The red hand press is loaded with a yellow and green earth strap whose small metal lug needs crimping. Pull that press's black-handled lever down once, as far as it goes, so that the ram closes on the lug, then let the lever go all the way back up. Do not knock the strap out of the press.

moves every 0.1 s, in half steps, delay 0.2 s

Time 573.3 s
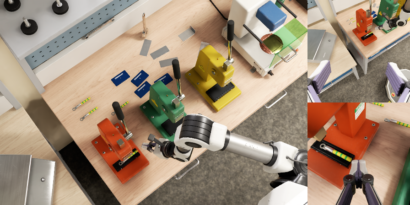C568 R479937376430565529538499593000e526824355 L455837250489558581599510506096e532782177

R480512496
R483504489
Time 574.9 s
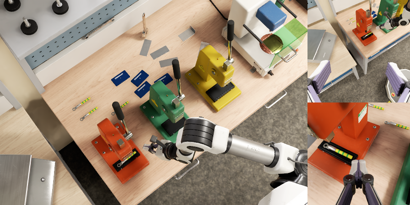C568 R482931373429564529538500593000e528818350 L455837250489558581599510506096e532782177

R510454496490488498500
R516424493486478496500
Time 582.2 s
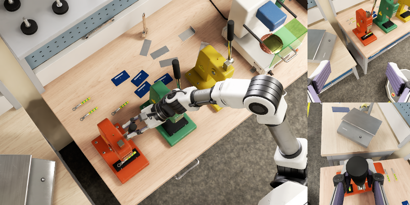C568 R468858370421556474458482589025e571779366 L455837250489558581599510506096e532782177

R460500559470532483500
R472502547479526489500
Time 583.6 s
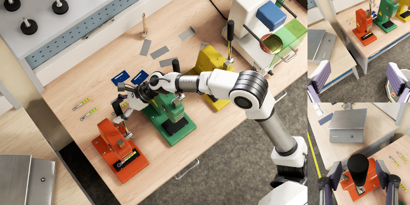C568 R457857385424562478484515597062e563786373 L456837250489558581599510506096e532782177

R531506504
R558510507
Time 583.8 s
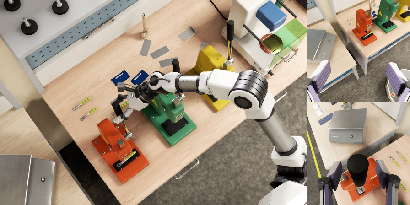C568 R457857385424562478484516597062e563786373 L455837250489558581599510506096e532782177

R581514508
R595518511
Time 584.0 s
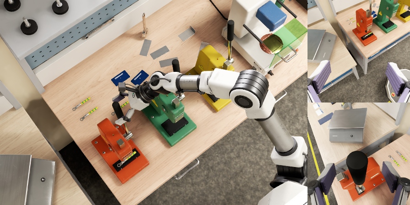C568 R458858386424562478484515597094e565786374 L455837250489558581599510506096e532782177

R599520513
R585518509
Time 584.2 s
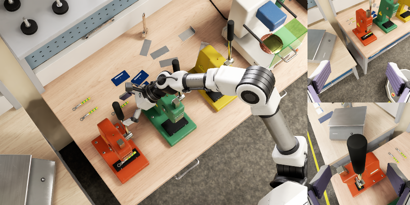C568 R465859387424561478484515598096e570784377 L455837250489558581599510506096e532782177

R564514507 L502500501
R540510502
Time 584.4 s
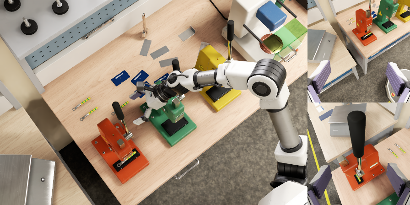C568 R474861388424561478484515598096e579783382 L456837250489558581599510506096e532782177

R520506499
hold
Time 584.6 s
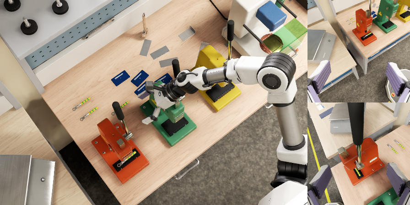C568 R481862389424561478484516597096e585783386 L456836251489558581599510506096e531782177

R503498499
hold
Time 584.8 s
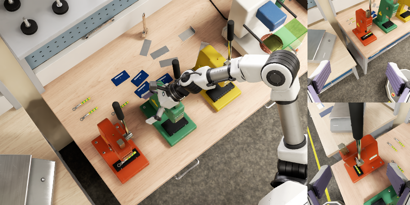C568 R483863389424561478484516597096e587784388 L456837251489558581599510506096e531782177

hold
hold
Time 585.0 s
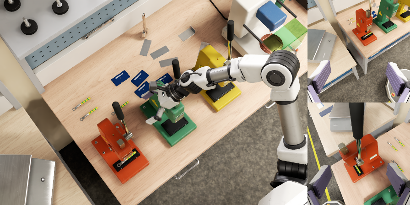C568 R483863389424562478484516597096e587784388 L455837250489558581599510506096e531782177

hold
hold
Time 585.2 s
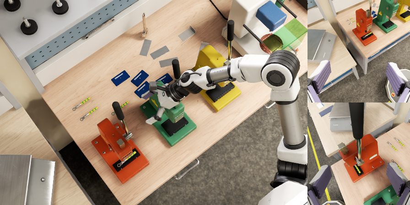C568 R483863389424562478484515597096e588784388 L456837250489558581599510506096e531782177

hold
hold
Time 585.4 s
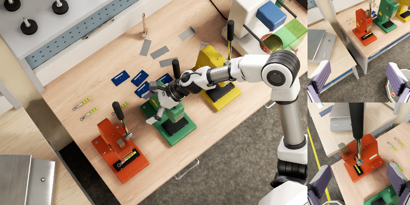C568 R483863389424562478484516597096e588784388 L456837251489558581599510506096e531782177

hold
hold
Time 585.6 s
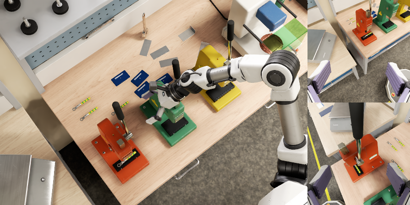C568 R483863389424562478484516597096e587784388 L456837251489558581599510506096e531782177

hold
hold
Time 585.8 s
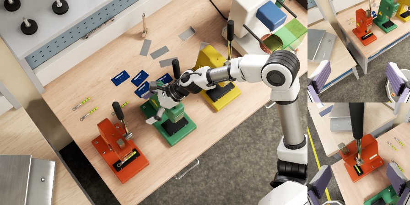C568 R483863389424562478484516597096e587784388 L456837250489558581599510506096e531782177

hold
hold
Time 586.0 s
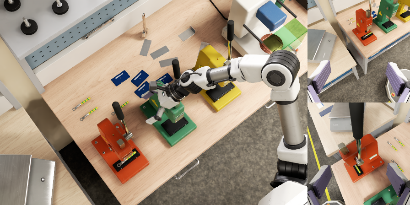C568 R483863389424562478484516597096e587784388 L456837251489558581599510506096e531782177

done
